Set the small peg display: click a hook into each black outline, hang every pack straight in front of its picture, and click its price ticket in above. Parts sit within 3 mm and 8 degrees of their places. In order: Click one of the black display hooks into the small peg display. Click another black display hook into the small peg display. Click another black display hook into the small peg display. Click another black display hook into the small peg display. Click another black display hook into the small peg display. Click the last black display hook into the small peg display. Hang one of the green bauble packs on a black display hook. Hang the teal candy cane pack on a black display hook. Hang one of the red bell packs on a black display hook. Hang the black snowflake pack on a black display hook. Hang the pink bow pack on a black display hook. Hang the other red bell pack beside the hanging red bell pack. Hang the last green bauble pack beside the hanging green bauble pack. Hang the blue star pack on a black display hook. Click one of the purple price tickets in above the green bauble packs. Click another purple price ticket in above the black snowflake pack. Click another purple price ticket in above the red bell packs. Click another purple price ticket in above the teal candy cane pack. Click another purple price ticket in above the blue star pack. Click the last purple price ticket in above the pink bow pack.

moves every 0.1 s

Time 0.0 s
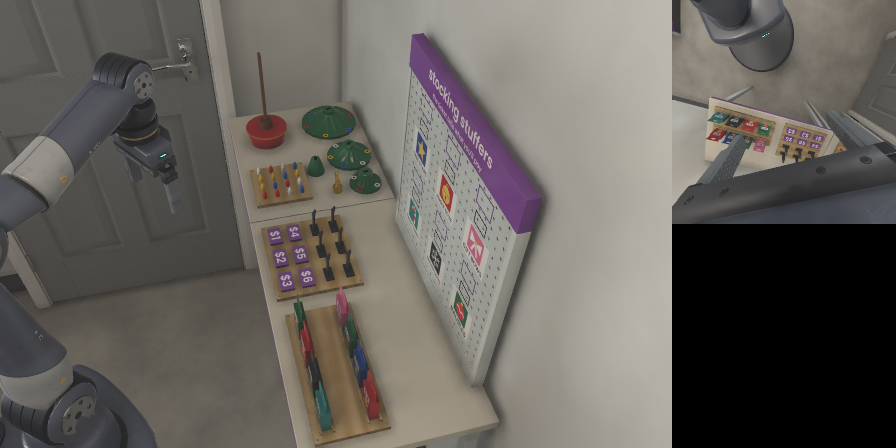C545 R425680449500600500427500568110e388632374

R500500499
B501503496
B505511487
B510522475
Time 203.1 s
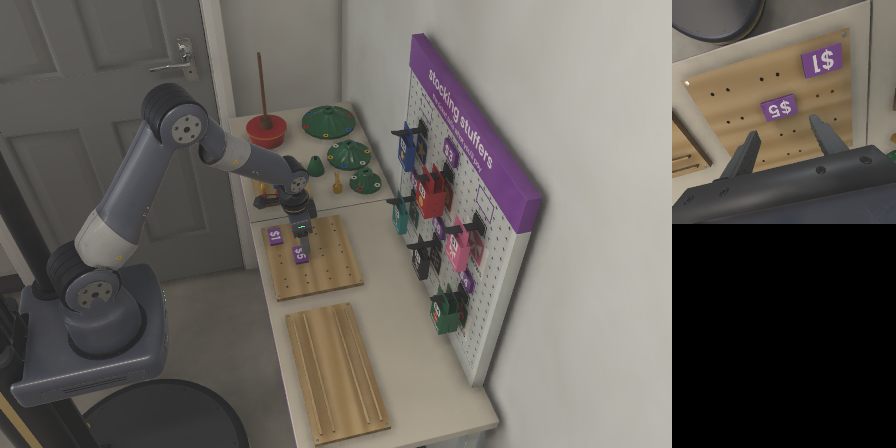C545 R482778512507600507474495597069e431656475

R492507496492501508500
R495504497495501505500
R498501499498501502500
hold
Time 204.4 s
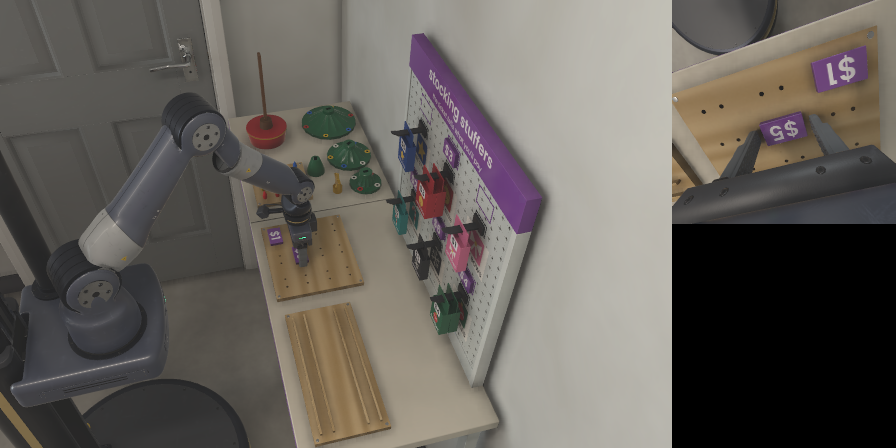C545 R480789512500600500476500597069e437665481

hold
R499500499
R499500499500500500460
R499499499500500500460
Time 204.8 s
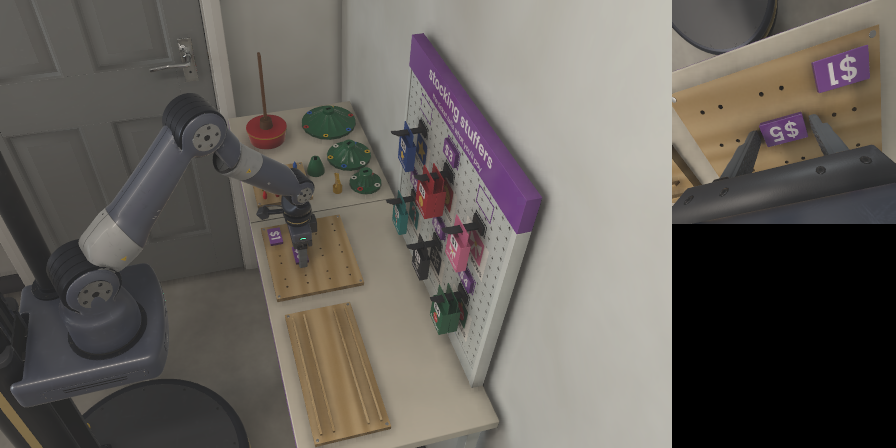C545 R480790512500600500476500597064e437665481

R500499499500500500460
R500499499500500500460
R499499499500500500490
R499499499500500500490
R500497499500500500490
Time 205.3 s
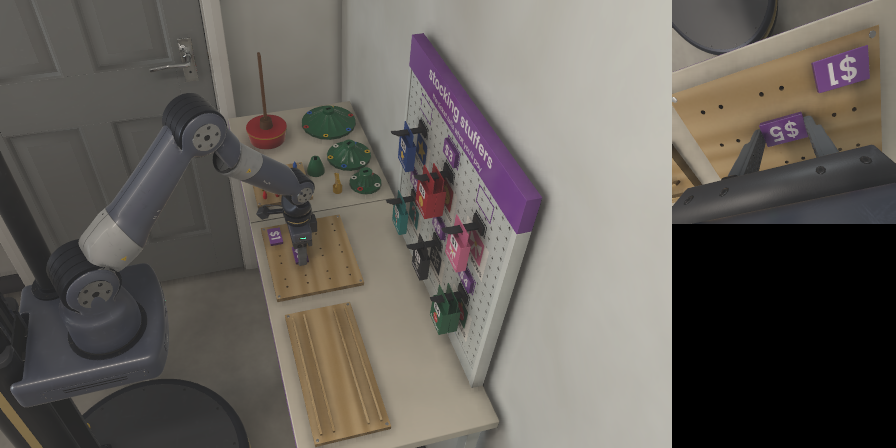C545 R480790512500600499476501597055e437665481

R500493499
R500486500501499500500
R500478500502499499500
R501469500504499496500
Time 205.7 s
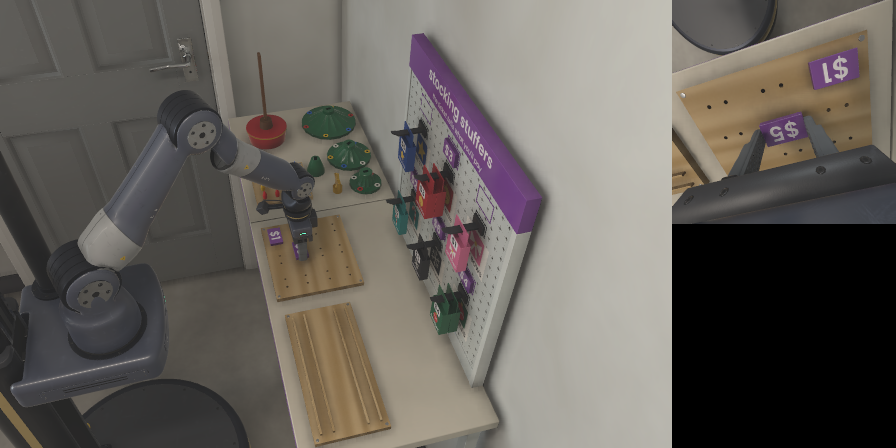C545 R480786512500600500475500597055e435661479

R503463501507499494500
R506459502510498492500
R510456503512498489500
R512455502513498487500
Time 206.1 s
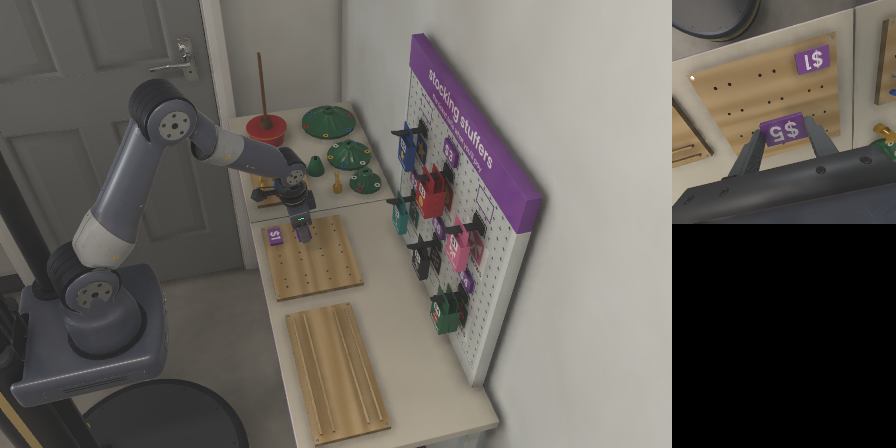C545 R483767513513598515472489595055e426650471

R514455502512498486500
R516455503511499485500
R518455503510499484500
R519455502510499484500
